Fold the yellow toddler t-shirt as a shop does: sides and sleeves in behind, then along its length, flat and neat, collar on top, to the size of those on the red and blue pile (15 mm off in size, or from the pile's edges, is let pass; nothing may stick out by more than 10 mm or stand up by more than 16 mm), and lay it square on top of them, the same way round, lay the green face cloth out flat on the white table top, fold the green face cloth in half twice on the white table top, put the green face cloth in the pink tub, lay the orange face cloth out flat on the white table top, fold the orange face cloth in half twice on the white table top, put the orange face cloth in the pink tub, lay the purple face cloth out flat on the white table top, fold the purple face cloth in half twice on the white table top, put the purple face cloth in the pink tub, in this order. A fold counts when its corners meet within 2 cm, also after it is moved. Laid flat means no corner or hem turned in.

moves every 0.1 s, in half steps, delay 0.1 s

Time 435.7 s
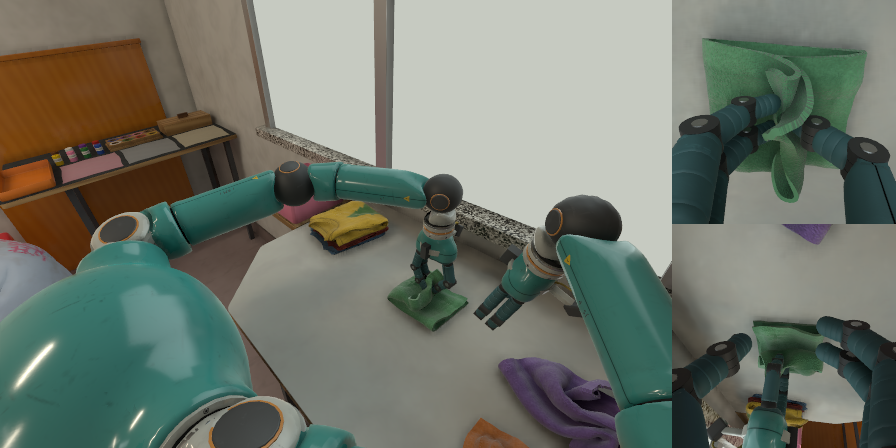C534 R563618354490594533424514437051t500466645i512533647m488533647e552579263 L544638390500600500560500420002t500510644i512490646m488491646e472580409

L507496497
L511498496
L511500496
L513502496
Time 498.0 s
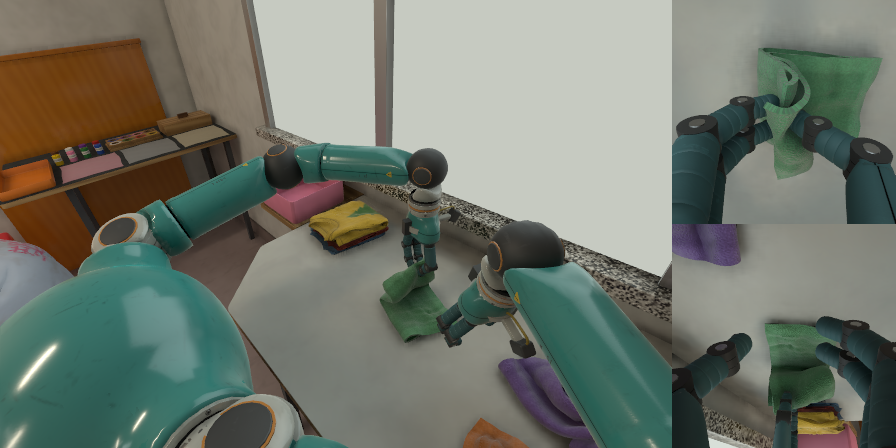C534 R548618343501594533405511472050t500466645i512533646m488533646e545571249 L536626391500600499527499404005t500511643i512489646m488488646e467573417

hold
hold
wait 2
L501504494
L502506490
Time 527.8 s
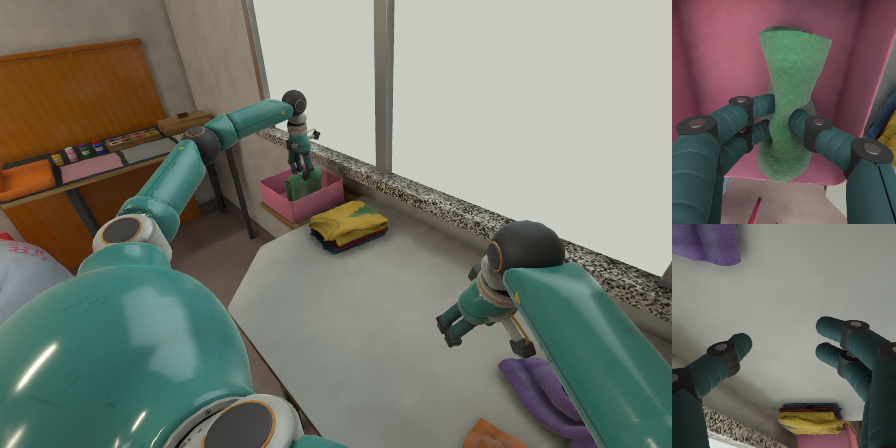C534 R548618343501594533405511472050t500466645i512533646m488533646e545571249 L463620504497600504564505423007t500511643i512488646m488486646e411571452

L518472479496500499500
L517472477496500497500m500510497
L517476477496500497500
L516480479496500497500
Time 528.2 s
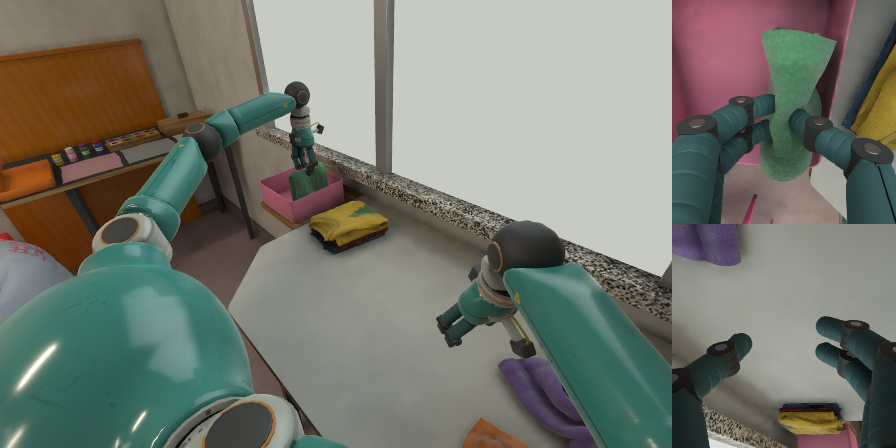C534 R548618343501594533405511472050t500466645i512533646m488533646e545571249 L467614500498600502564502423007t500511643i512488646m488486646e413569451

L518490479496500497500t500491497
L516498479i500508497
L514504480
L513506484m500510496
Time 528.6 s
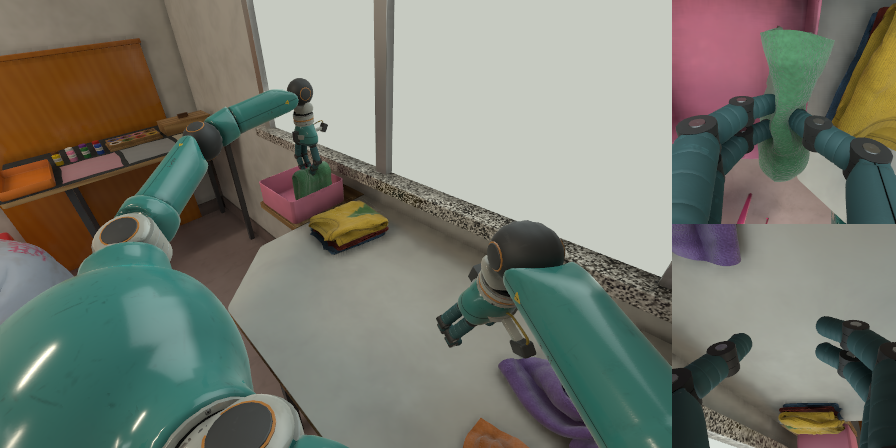C534 R548618343501594533405511472050t500466645i512533646m488533646e545571249 L471612495500600500564500423007t500511644i512488646m488487647e413568451

L508504491t500490496
hold
hold
Li500509496
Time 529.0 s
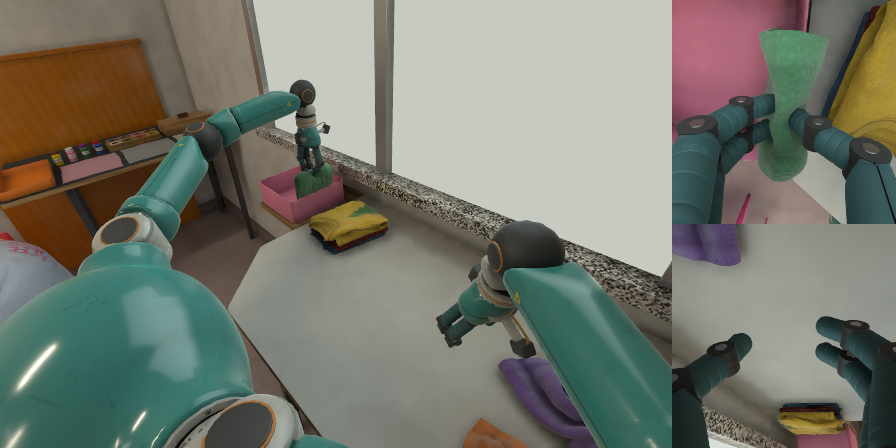C534 R548618343501594533405511472050t500466645i512533646m488533646e545571249 L472613493500600500564500423006t500511644i512488646m488487647e413568451

hold
hold
hold
hold
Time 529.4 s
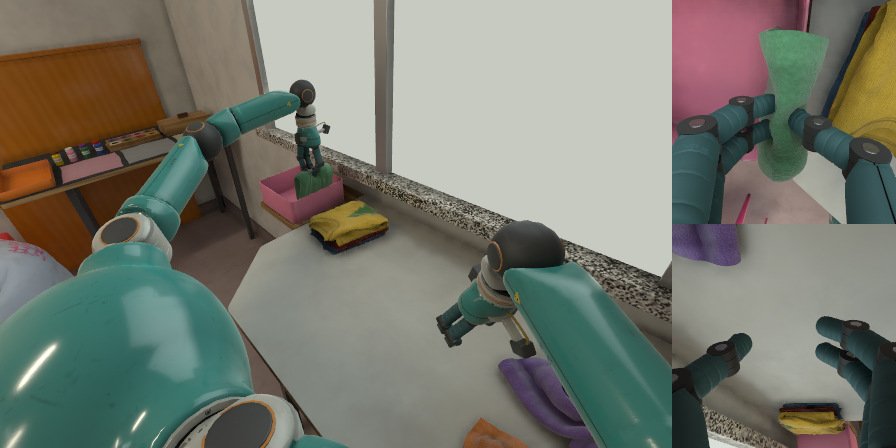C534 R548618343501594533405511472050t500466645i512533646m488533646e545571249 L472613493500600500564500423006t500511644i512488646m488486647e413568451

hold
hold
hold
L500506500
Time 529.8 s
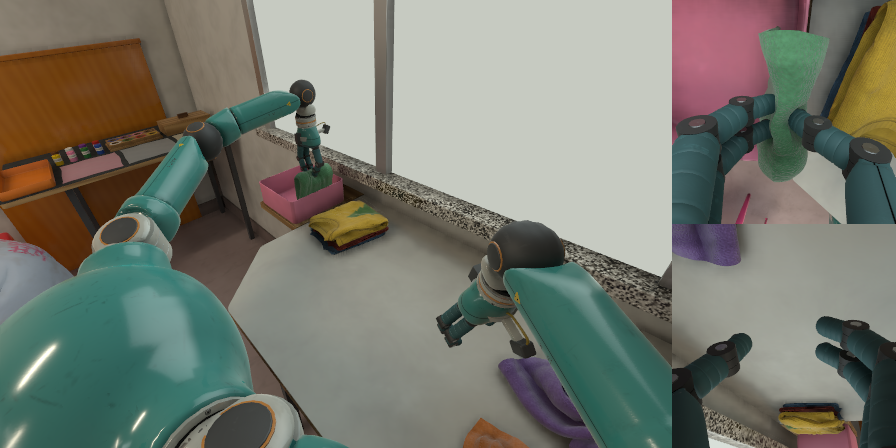C534 R548618343501594533405511472050t500466645i512533646m488533646e545571249 L472613493500600500564500423006t500511644i512488646m488486647e413568451

L500512502
L497514504
L495514505
L493514507
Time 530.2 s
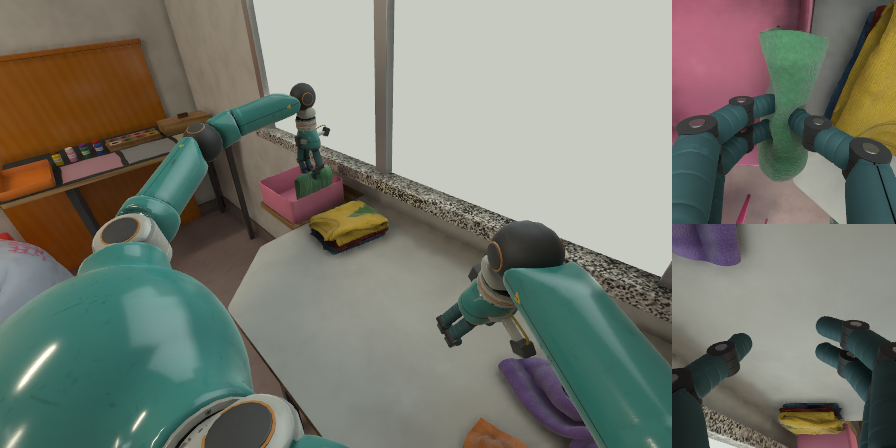C534 R548618343501594533405511472050t500466645i512533646m488533646e545571249 L472615494500600500564500423006t500511644i512488646m488486647e413569451

L492514511
L492516511
L494520509
L497522505
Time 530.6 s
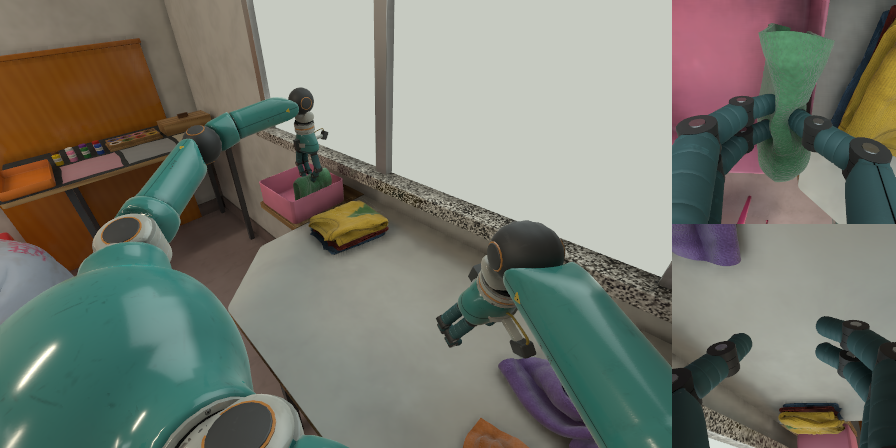C534 R548618343501594533405511472050t500466645i512533646m488533646e545571249 L470619496500600500564500423006t500511644i512488646m488486647e412570452

L497524504
L497524504
L495522505
L492520509
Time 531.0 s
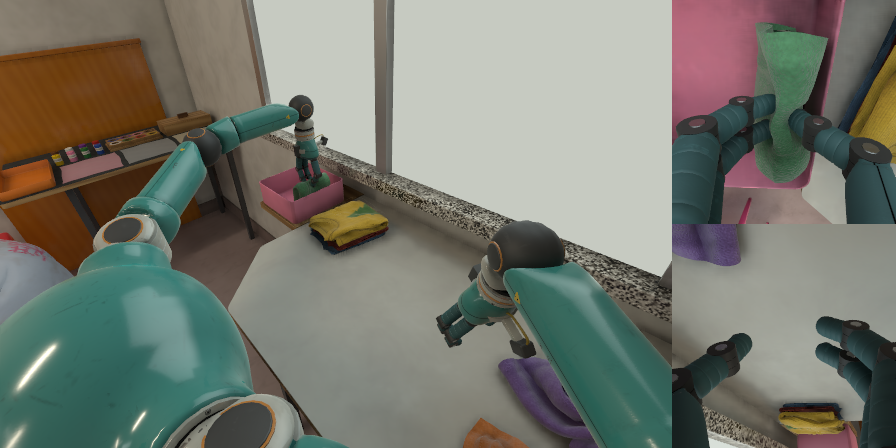C534 R548618343501594533405511472050t500466645i512533646m488533646e545571249 L469624497500600500564500423006t500511644i512488646m488487647e411572452

L489520512
L489520516
L489520516
L489518514
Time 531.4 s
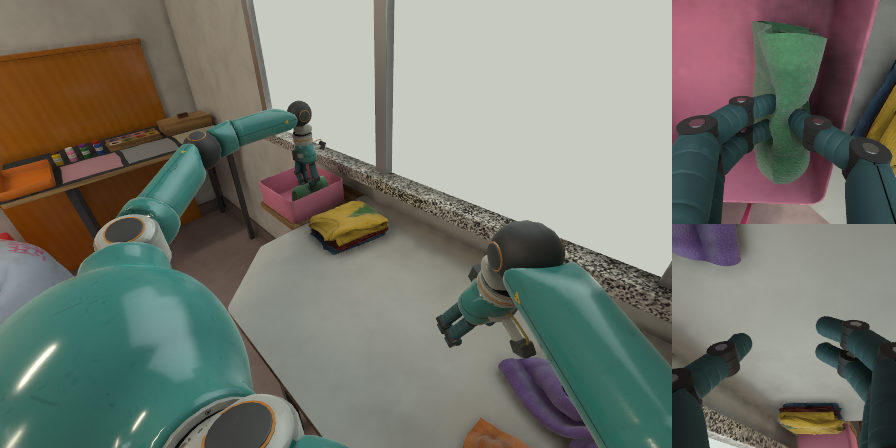C534 R548618343501594533405511472050t500466645i512533646m488533646e545571249 L467628500500600500564500423006t500511644i512488646m488487647e410574453

L489518512
L489516512
L489516512
L491516513
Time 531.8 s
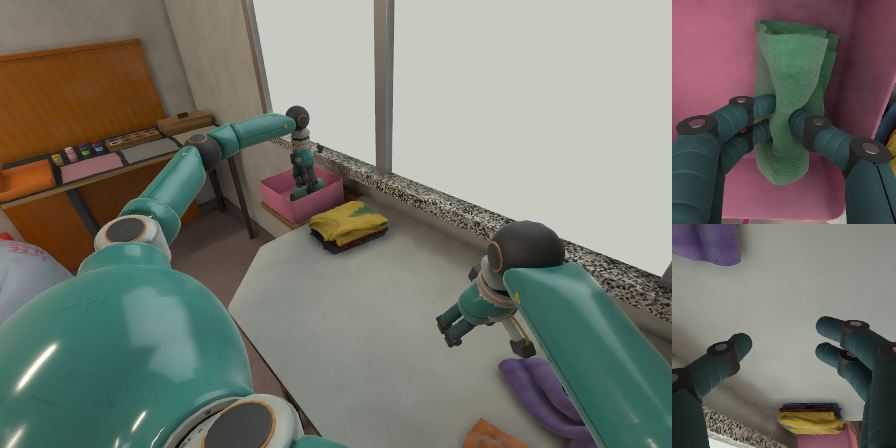C534 R548618343501594533405511472050t500466645i512533646m488533646e545571249 L465632502500600500564500423006t500511644i512488646m488487647e410576453

L492514511
L492514509
L492512511
L492510509
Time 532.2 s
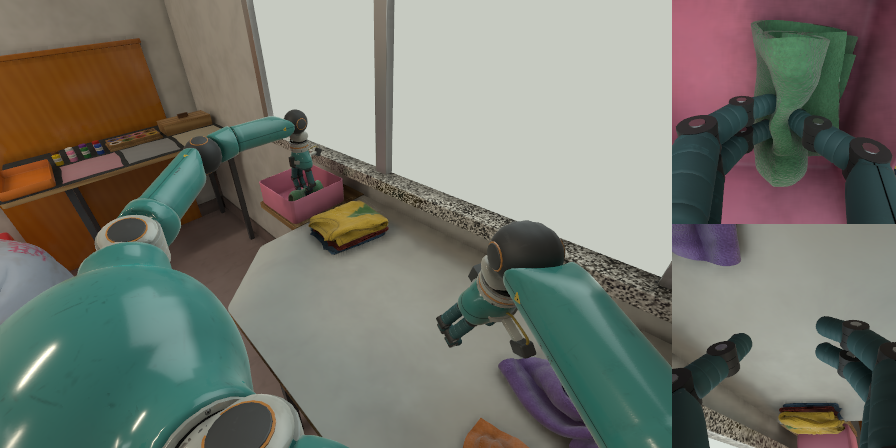C534 R548618343501594533405511472050t500466645i512533646m488533646e545571249 L463635505500600500564500423006t500511644i512488646m488487647e409578453

L495508507
hold
hold
hold
L497504504
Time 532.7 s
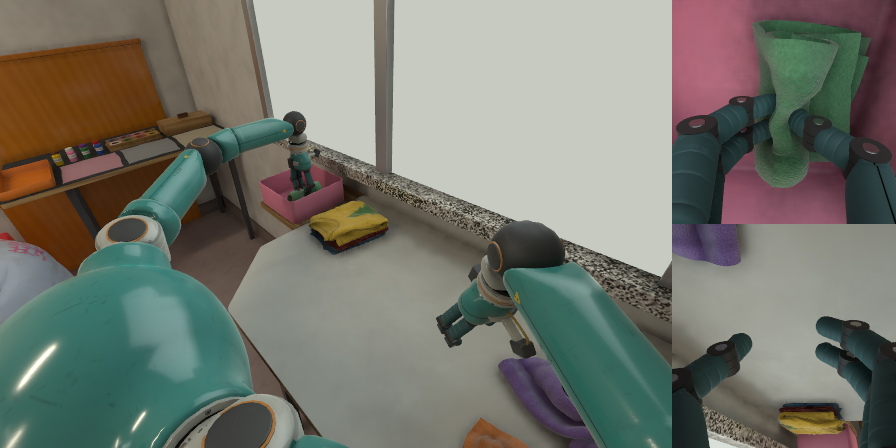C534 R548618343501594533405511472050t500466645i512533646m488533646e545571249 L462637506500600500564500423006t500511644i512488646m488486647e409579454

L495508507498500498500
L494512509496500497500
L492514509495500497500
L492516509495500495500
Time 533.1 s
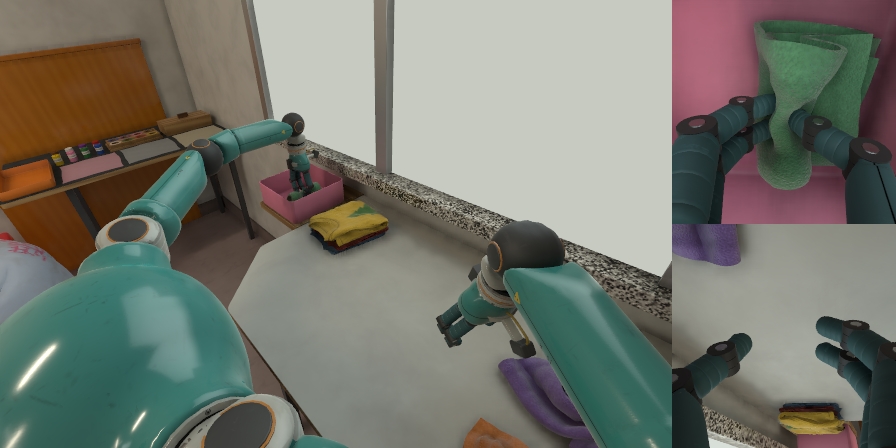C534 R548618343501594533405511472050t500466645i512533646m488533646e545571249 L461638507501600498564498423006t500511644i512488646m488487647e410580454

L492516511497500495500
L492516511495500497500
L494516509495500497500
L494516509495500495500
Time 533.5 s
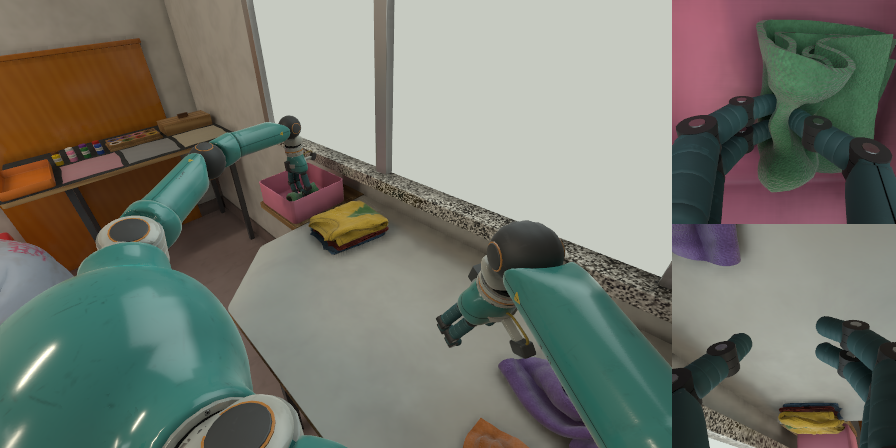C534 R548618343501594533405511472050t500466645i512533646m488533646e545571249 L459641509504600494564492423006t500511644i512488646m488487646e411582454

L492516509t500491496i500508497
L495516507498500500500t500494498i500505498m500507498
L495514507t500502500i500498500m500500499
Lt500507501i500494501m500495500
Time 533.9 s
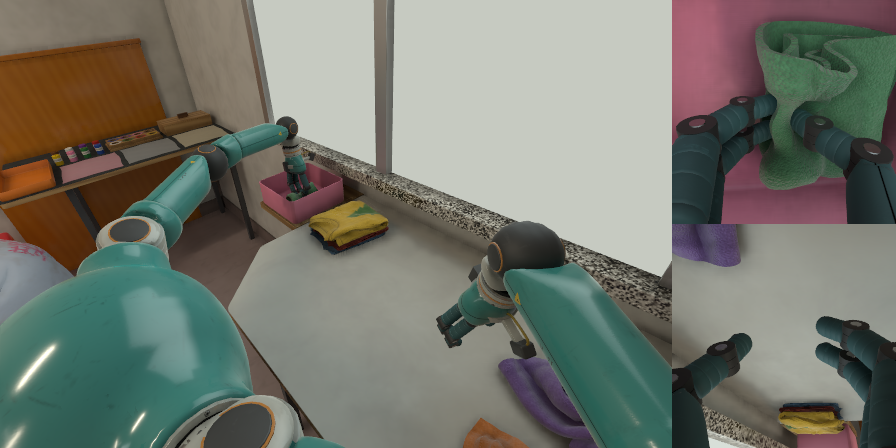C534 R548618343501594533405511472050t500466645i512533646m488533646e545571249 L458642510507599492563489423007t500512644i512489645m488487646e412583454

L495512505t500506501i500493501
L495510505t500508502i500491501m500493501
L495510505t500509502m500494501
L497510505t500511501
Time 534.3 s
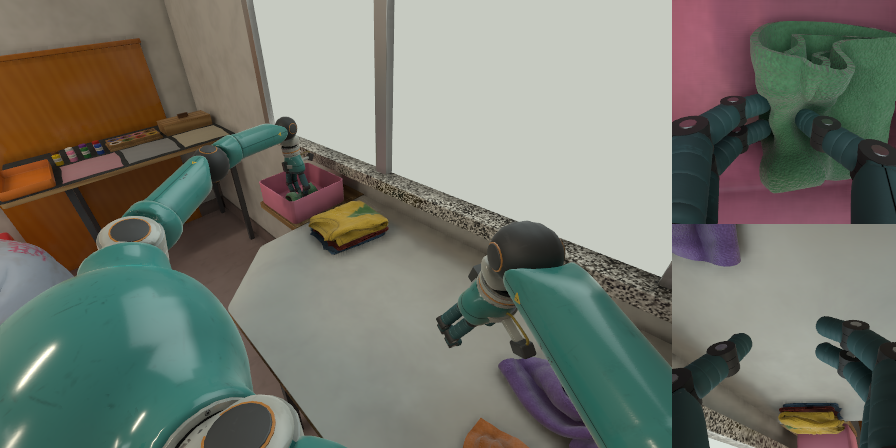C534 R548618343501594533405511472050t500466645i512533646m488533646e545571249 L457642512507599492563489424020t500518645i512481647m488481646e413584454

L497510505t500511501i500497500m500496500
L497508504t500512502i500497500m500496500
L497508504t500512502i500496500m500495500
L500508502t500512502i500496500
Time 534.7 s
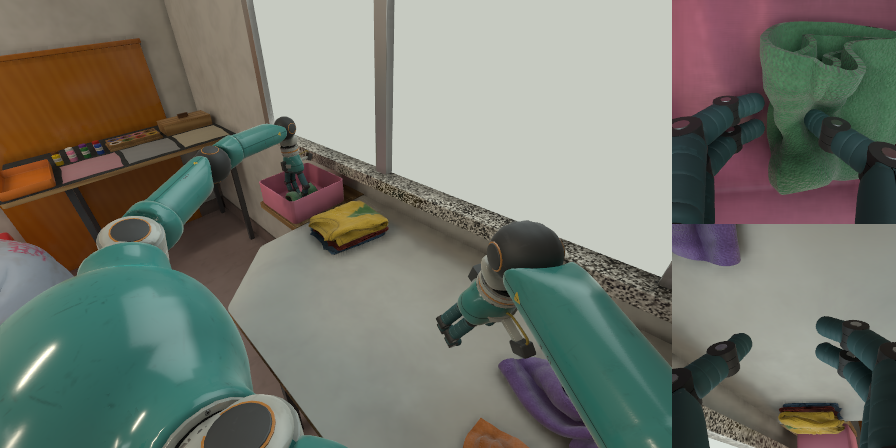C534 R548618343501594533405511472050t500466645i512533646m488533646e545571249 L456643513507599492564489424032t500525644i512476647m488476647e414584454

L500508502t500513502i500495500m500495500
L500508502t500513502
L500508502t500514501i500495500m500495500
Lt500513501
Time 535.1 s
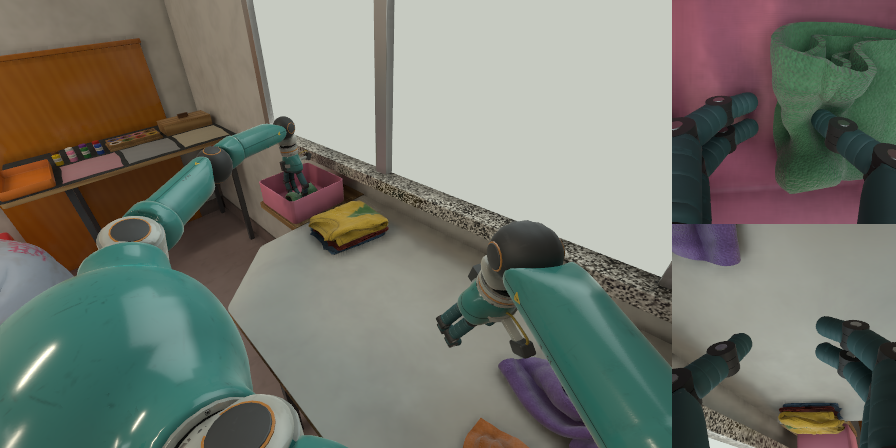C534 R548618343501594533405511472050t500466645i512533646m488533646e545571249 L455643514507599492564489424043t500531645i512471647m488471647e415585453

L500508500t500514501i500496500m500496500
L500506502t500513501i500497500m500497500
L502504502
L504498501
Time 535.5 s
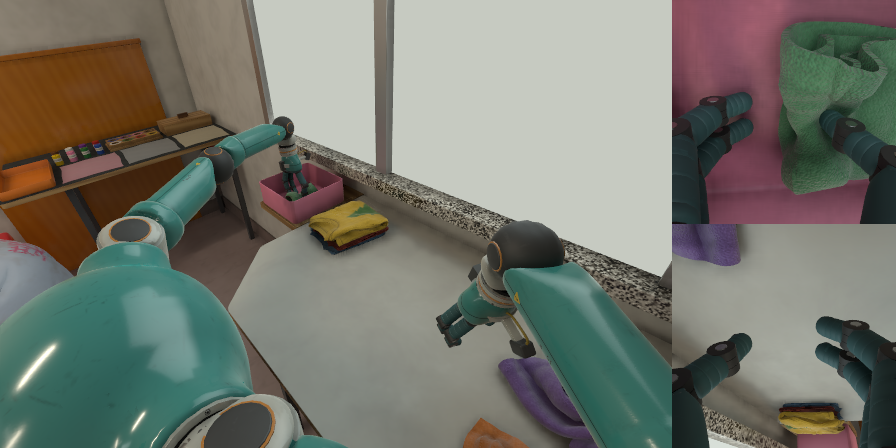C534 R548618343501594533405511472050t500466645i512533646m488533646e545571249 L454643515507599492564489424053t500538645i512467647m488467647e416585453

L504488499t500508501
L504480499t500505501
L502472498t500501500
L500468498502500502500t500498500
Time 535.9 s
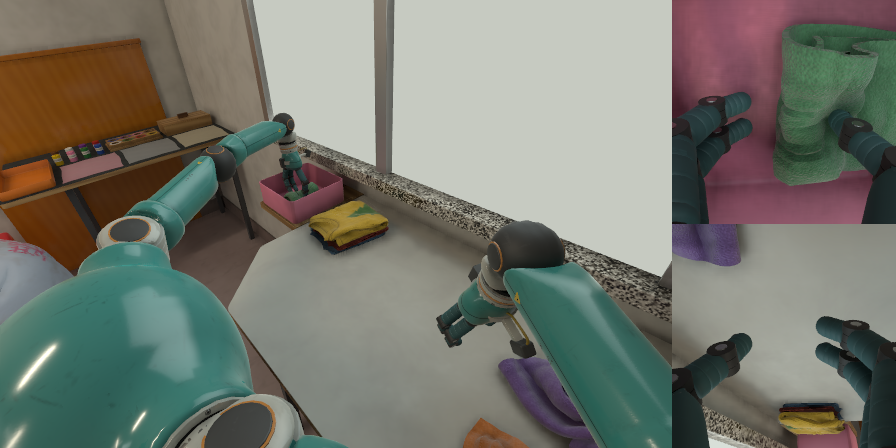C534 R548618343501594533405511472050t500466645i512533646m488533646e545571249 L455640515507599491563489423061t500545646i512467647m488467647e417584453

L500466500504500503500t500493500
L502464498505500503500t500492500
L505464497505500505500t500493500
L505464495505500505500
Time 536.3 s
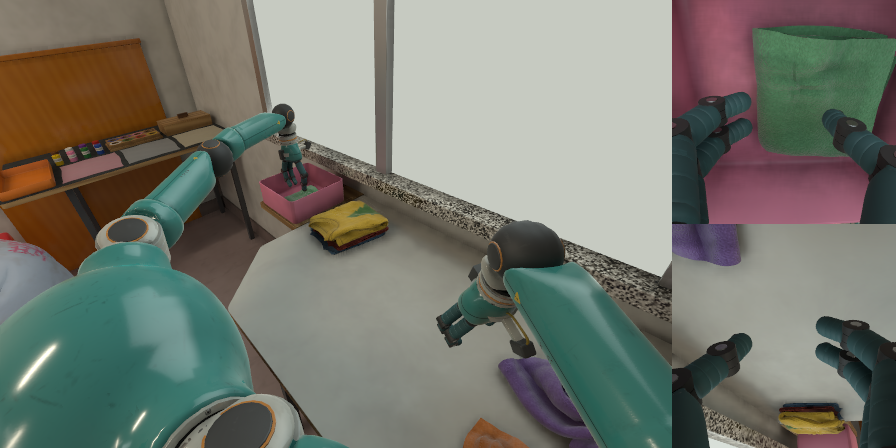C534 R548618343501594533405511472050t500466645i512533646m488533646e545571249 L455632514505600494564493423054t500538646i512467647m488467647e416580453

L507466493505500505500
L504468493505500505500
L505472493504500503500
L507476495504500503500
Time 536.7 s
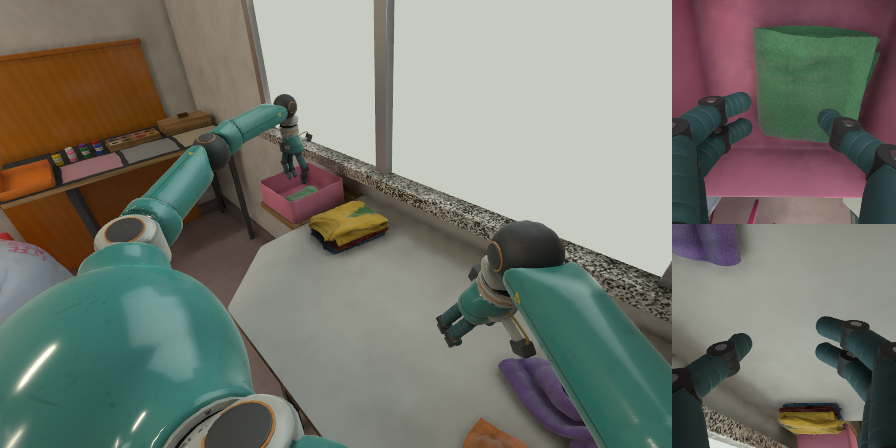C534 R548618343501594533405511472050t500466645i512533646m488533646e545571249 L456625513501600498564498423052t500536646i512467647m488467647e416576452

L507480495
L505488497502500500500
L500496498
hold
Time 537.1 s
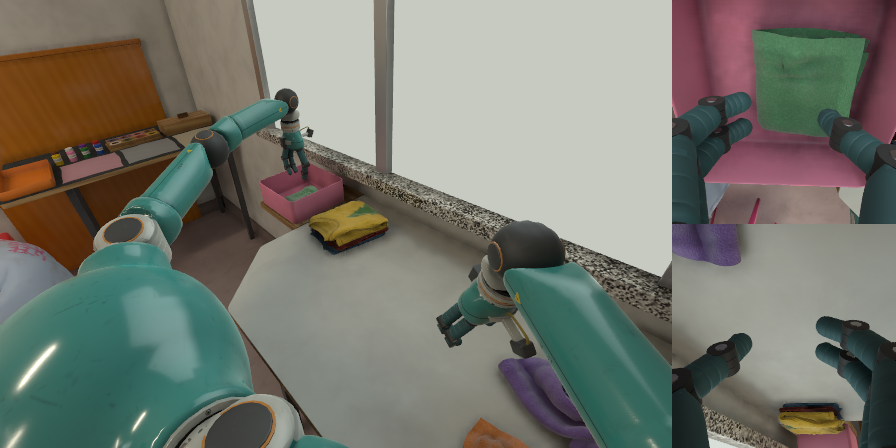C534 R548618343501594533405511472050t500466645i512533646m488533646e545571249 L457621512500600500564500423052t500536646i512467647m488467647e416573452

hold
L505500495500484500500t500503500i500496500m500496500e500492500
L508498489500468500500
L509496487500462500500t500506500i500493500m500493500
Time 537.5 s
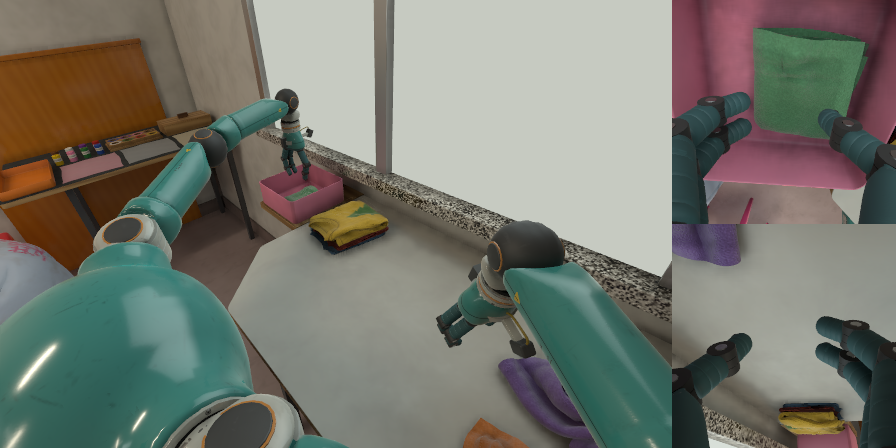C534 R548618343501594533405511472050t500466645i512533646m488533646e545571249 L458621511500600500570500429054t500537646i512465647m488465647e415573452

L508498489500462500500t500503500i500497500m500497500
L509498487498462500500t500507500i500492500m500492500
L509498487498464500500t500503500i500496500m500496500
L509498487500464500500t500508500i500491500m500491500
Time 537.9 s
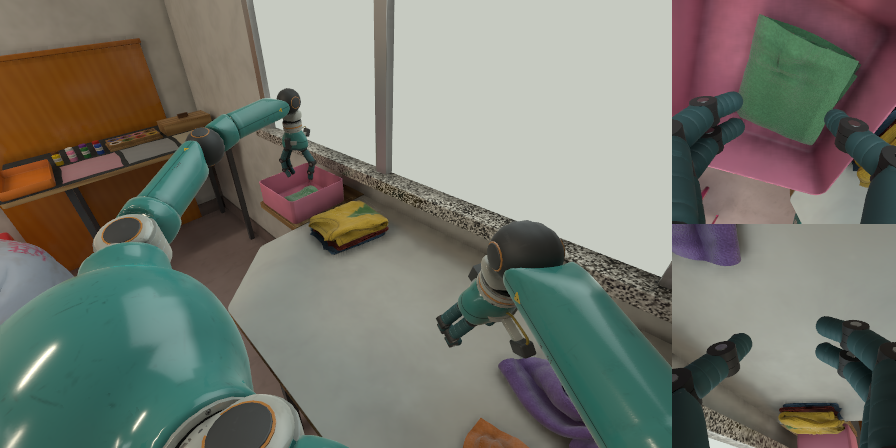C534 R548618343501594533405511472050t500466645i512533646m488533646e545571249 L460621509500600500587500451067t500543646i512459647m488459647e413572452

L509498487500462502500t500504499i500496499m500496499
L508498489500462502500t500509499i500491499m500491499
L509498487500462500500t500504500i500496500m500496500
L509496487500462500500t500509500i500491500m500491500
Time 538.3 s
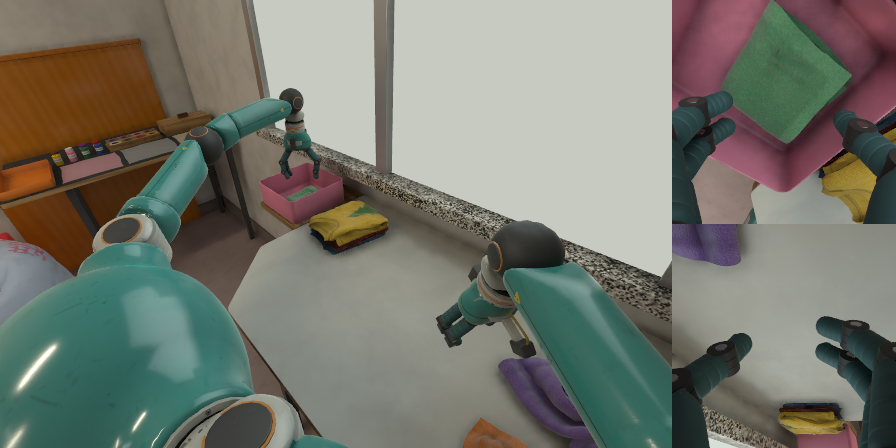C534 R548618343501594533405511472050t500466645i512533646m488533646e545571249 L462620506499600500597501478081t500550646i512451646m488451646e413571452

L509496487500464500500t500502500i500498500m500498500
L511498488500464500500t500508500i500492500m500492500
L509498487500462500500t500502500i500498500m500498500
L509498487500462500500t500509500i500491500m500491500
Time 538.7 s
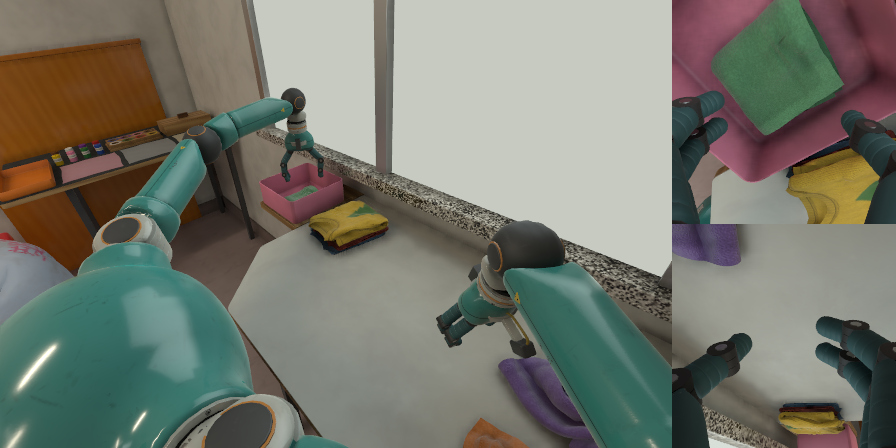C534 R548618343501594533405511472050t500466645i512533646m488533646e545571249 L464620503500600500600500506095t500556646i512445647m488445647e412570452

L509498487500462500500t500502500i500498500m500498500
L509496487500462500500t500509500i500490500m500490500
L509496487500464500500t500502500i500498500m500498500
L508498489500464500500t500510500i500491500m500491500e500490498
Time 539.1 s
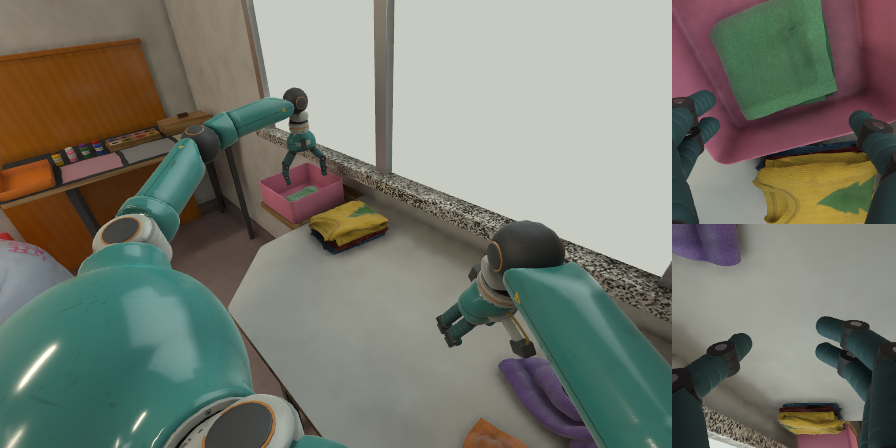C534 R548618343501594533405511472050t500466645i512533646m488533646e545571249 L466619501500600500594500534109t500563646i512437647m488437647e411570452

L508498489500462500500t500502500i500498500m500498500
L511498486498462500500t500510500i500490500m500490500
L509498487498466500500t500505500
L505498493500478500500t500506499
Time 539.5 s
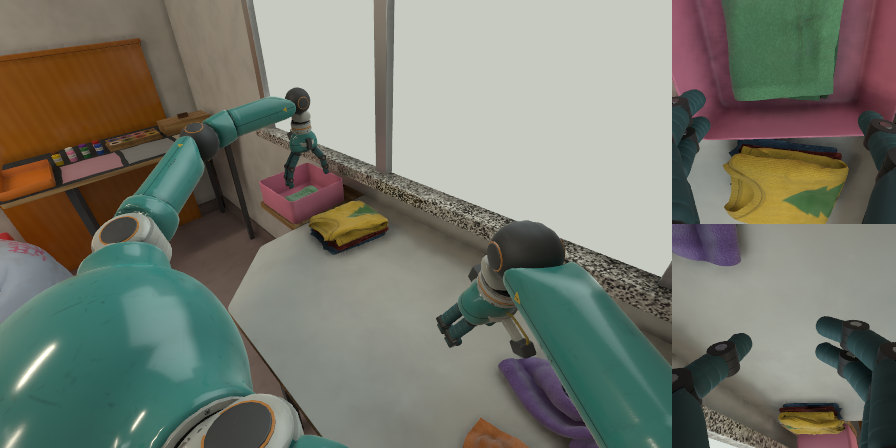C534 R548618343501594533405511472050t500466645i512533646m488533646e545570249 L468619498500600500581500559125t500572646i512429647m488429647e411568451

hold
hold
hold
Lt500502499i500499499m500499499
Lt500509495i500491495m500491495
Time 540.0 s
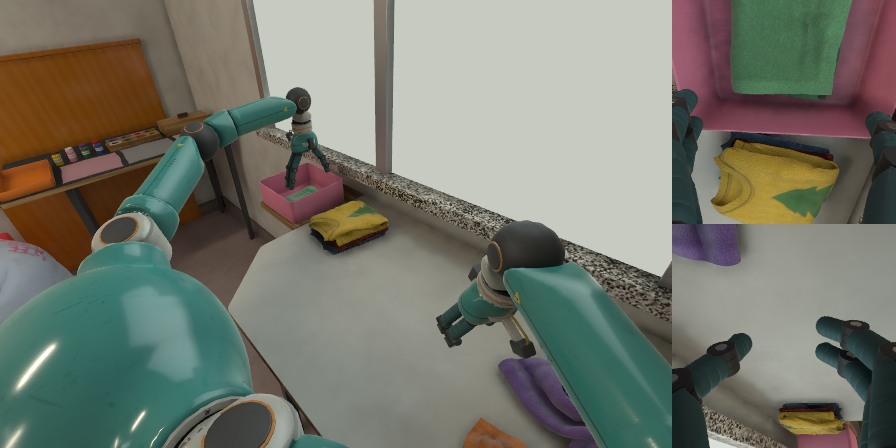C534 R548618343501594533405511472050t500466645i512533646m488533646e545570249 L468618498500600500577500564126t500575645i512426647m488426647e411568451

Lt500518488i500481489m500481489
Lt500524483i500475484m500475484
Lt500520485i500479486m500479486
Lt500511490
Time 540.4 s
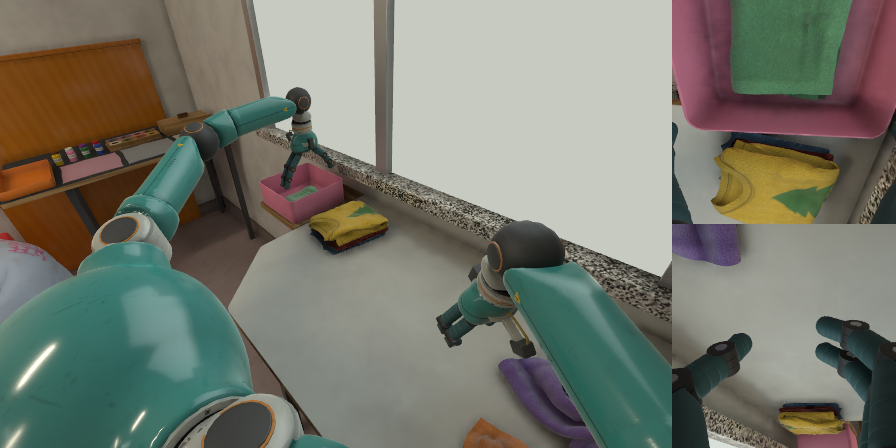C534 R548618343501594533405511472050t500466645i512533646m488533646e545570249 L468618498500600500577500564126t500595633i512406635m488406635e411568451

hold
Lt500501498
hold
L500502500t500499501i500501500m500501500
L500504500498500502500t500495504i500504502m500504502
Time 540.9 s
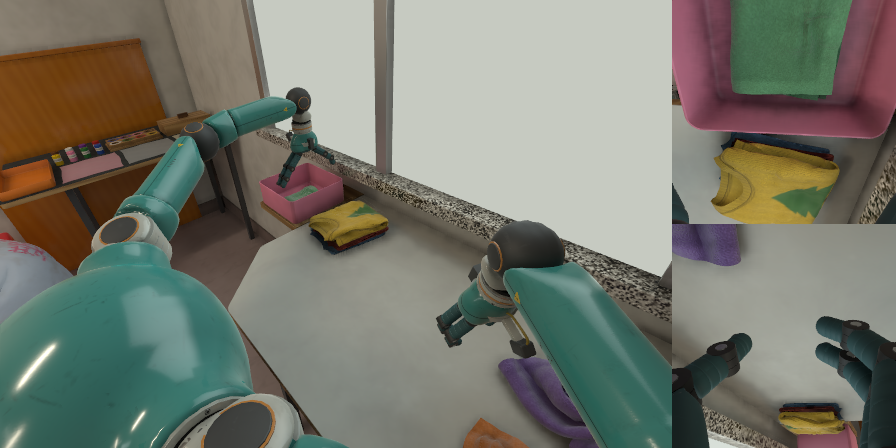C534 R548618343501594533405511472050t500466645i512533646m488533646e545570249 L468618498500600500577500564126t500602626i512398629m488398629e411568451

L500504500497500504500t500495505i500506503m500506503
L502506498497500504500
L502506498497500504500t500498502i500501501m500501501
L502506500497500504500t500497503i500503502m500503502
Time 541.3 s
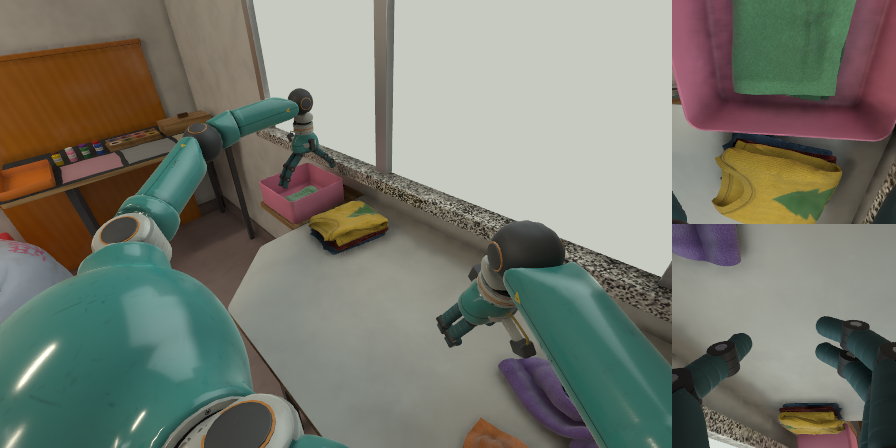C534 R548618343501594533405511472050t500466645i512533646m488533646e545570249 L468620497498600498577503564126t500597630i512404633m488404633e413569451

L502506500497500504500t500499501i500501501m500501501
L502506498497500504500t500496503i500504503m500504503
L500504498497500504500t500494504i500504502m500504502
L502504500497500504500
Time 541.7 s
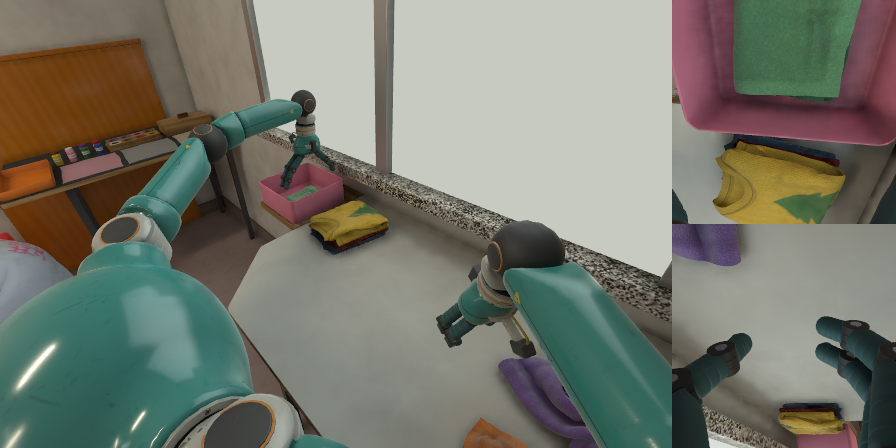C534 R548618343501594533405511472050t500466645i512533646m488533646e545570249 L469621497495600496577507564126t500594633i512406634m488406634e416570451

L502506500497500504500t500496503i500508505m500508505
L502506498497500504500t500497503i500505503m500505504
L500506498497500504500i500506504m500505504
L502506498497500504500t500496503i500505504m500505504
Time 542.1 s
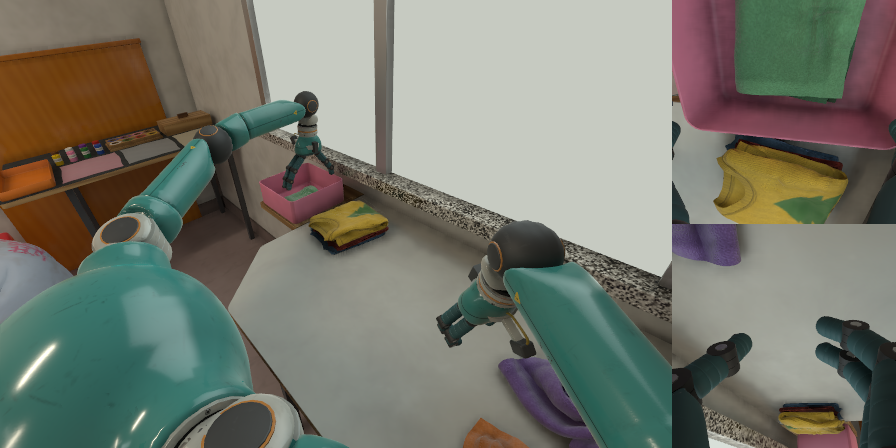C534 R548618343501594533405511472050t500466645i512533646m488533646e545570249 L469622497492599493576510564126t500589637i512413638m488413638e419570450

L502504500497500504500t500495503i500504503
L500502500t500496502i500501500m500504502
Lt500492504i500504502m500507503
Lt500500501i500502501m500502501
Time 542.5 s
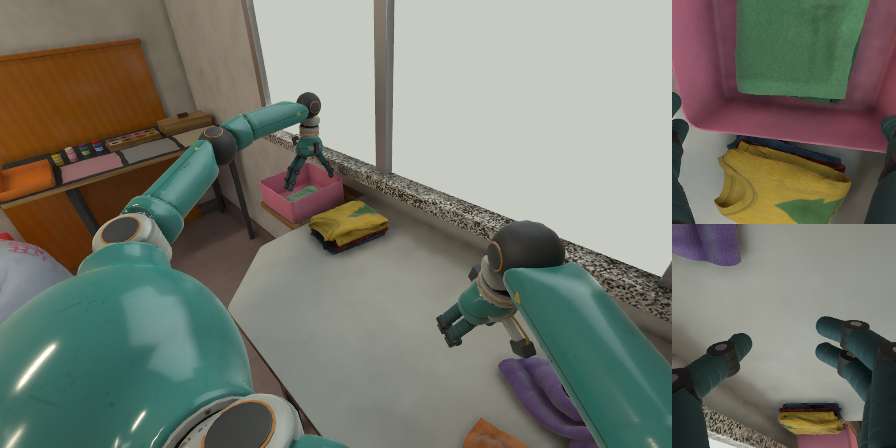C534 R548618343501594533405511472050t500466645i512533646m488533646e545570249 L469623497490599492576513564126t500584640i512417641m488418642e422571450

Lt500497502i500505503m500504502
L500504500t500502499i500499500m500499500
L502512500i500499500m500498499
L502522500t500501500i500499500m500498499
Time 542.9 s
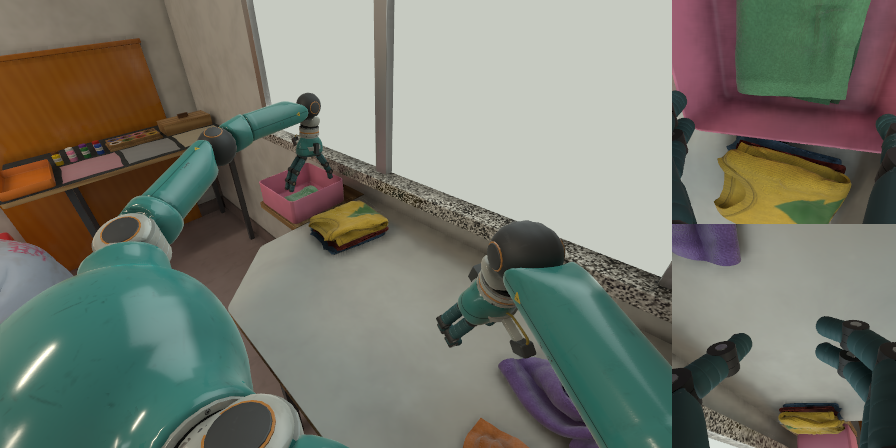C534 R548618343501594533405511472050t500466645i512533646m488533646e545570249 L469623497490599492576512564126t500582641i512419642m488420643e422571450

L502526500
L502528502t500497501i500502501m500503501
L502532500t500498501m500501501
L502534500i500502501m500501501
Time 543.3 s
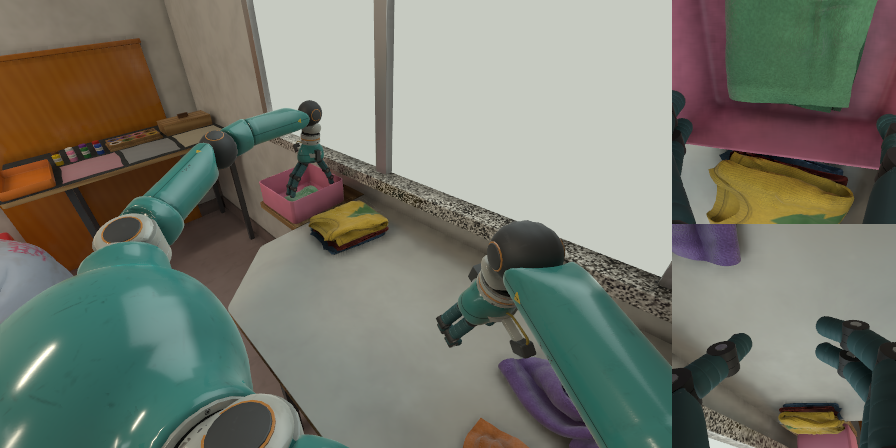C534 R548618343501594533405511472050t500466645i512533646m488533646e545570249 L469629497490599492576513564126t500581642i512419643m488420643e421574450

L500536500
L500536500
L500534500
L500532500
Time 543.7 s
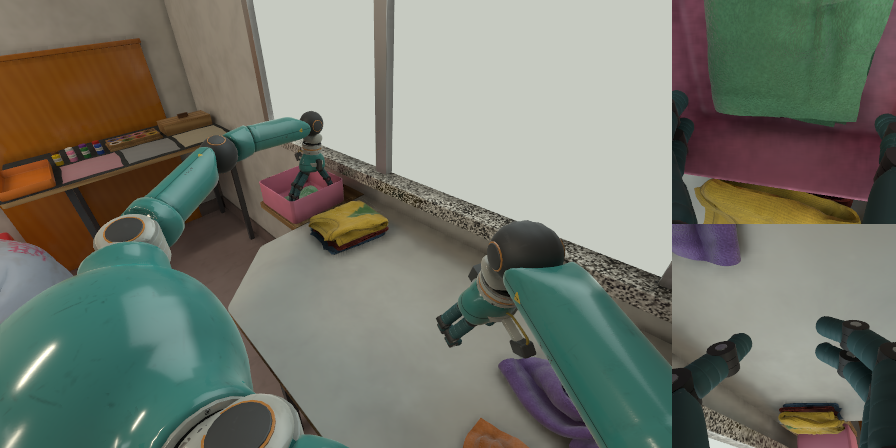C534 R548618343501594533405511472050t500466645i512533646m488533646e545570249 L469637497490599492576513564126t500581642i512420643m488420644e421577451

L500530500
L500528500
L502522500
L500516500
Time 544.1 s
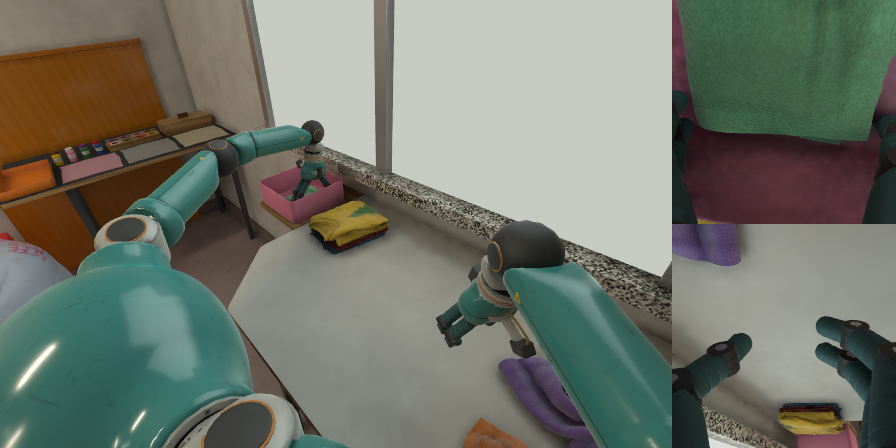C534 R548618343501594533405511472050t500466645i512533646m488533646e545570249 L470643497490599492576513563126t500581642i512421643m488420644e420580452

hold
Lt500499500
L500506500
Lt500499501
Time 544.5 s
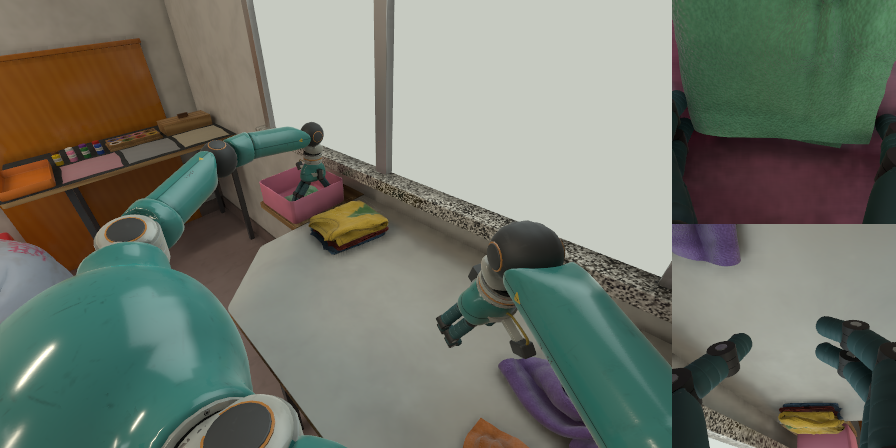C534 R548618343501594533405511472050t500466645i512533646m488533646e545570249 L470644497492599493576511564126t500581642i512421643m488420644e419580452

L500502500t500499501
L500498500
L500496500t500498501i500501500m500503501
L500496500t500494503i500505502m500506503
Lt500489505i500508504m500510504
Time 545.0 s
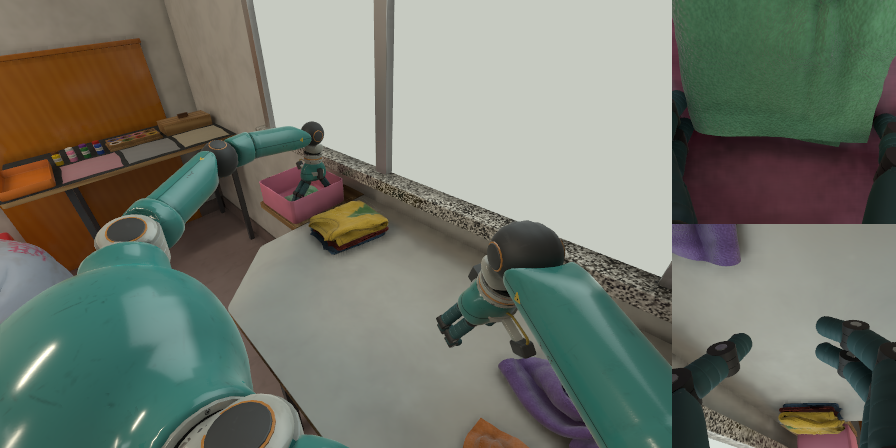C534 R548618343501594533405511472050t500466645i512533646m488533646e545570249 L470643497491599492576512564126t500580643i512421644m488421644e420580452

Lt500486505i500510504m500511504
Lt500502499i500498500m500497499
Lt500503499i500497499m500496499
L498502500t500505498
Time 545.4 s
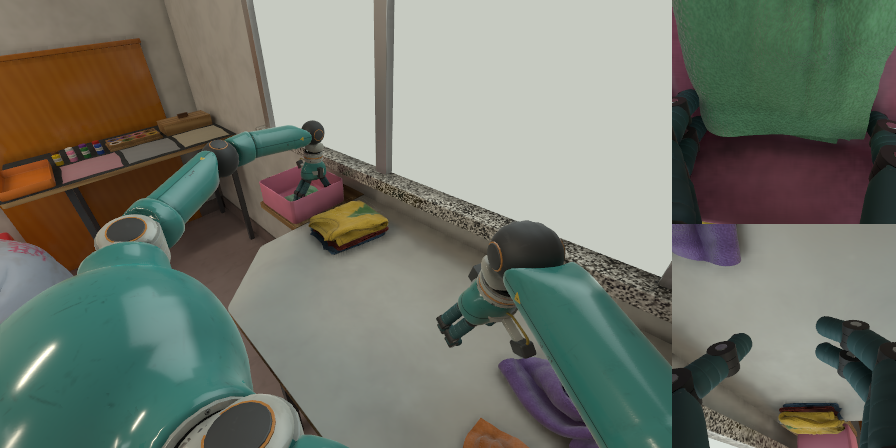C534 R548618343501594533405511472050t500466645i512533646m488533646e545570249 L470643497491599492576512564126t500573646i512428647m488430647e420580452

Lt500503499
L502500502t500499501i500502501m500502501
L504500503t500498501
hold
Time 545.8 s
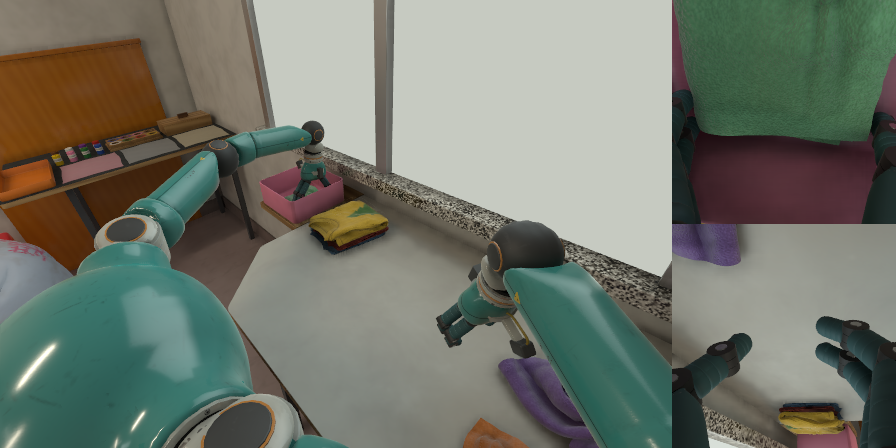C534 R548618343501594533405511472050t500466645i512533646m488533646e545570249 L470643497491599492576512563126t500577645i512425646m488425646e421580452

hold
Lt500498500i500501500
L500500500t500496502i500503501m500503501
Lt500491503i500507502m500507502
Lt500485504i500511503m500511503
L500500500t500486504i500510503m500510503
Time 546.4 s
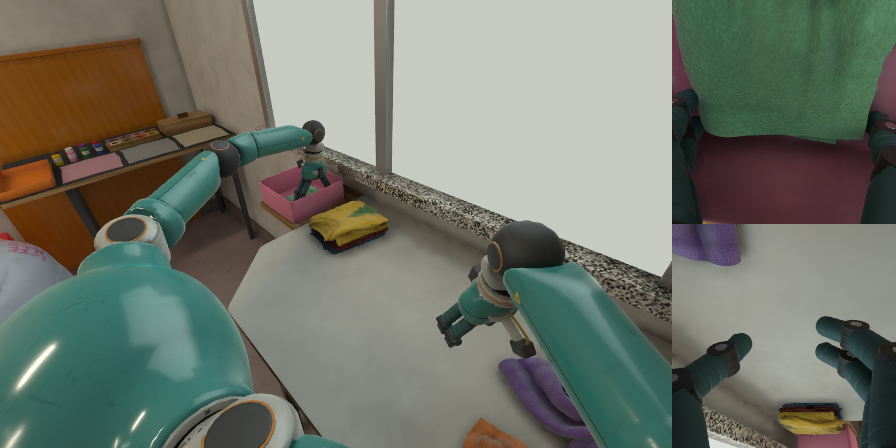C534 R548618343501594533405511472050t500466645i512533646m488533646e545570249 L470643498491599492576512564126t500573646i512429647m488429648e421580451

L500502500t500488503i500508502
Lt500491502i500505501m500505501
L500504500t500492501m500503500
L500502500t500492501i500503500
